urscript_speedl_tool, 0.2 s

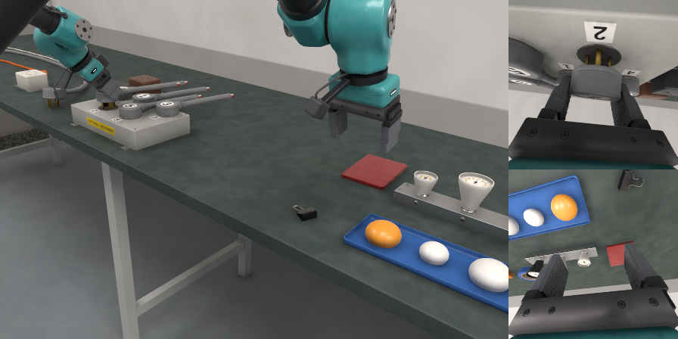R 185 251 682, 17 97 19, -75 0 66, 80. L -383 333 1193, 49 78 39, -63 0 78, 57. Camera 432, 1 43 91, 100 -3 0

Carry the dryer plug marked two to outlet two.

speedl(in_tool([0.000, 0.000, 0.000, 0.00, 0.00, 0.00]), a=5) # right
rq_move(38) # right
speedl(in_tool([0.035, -0.001, 0.042, 0.00, 0.00, 0.00]), a=5) # left
rq_move(127) # left
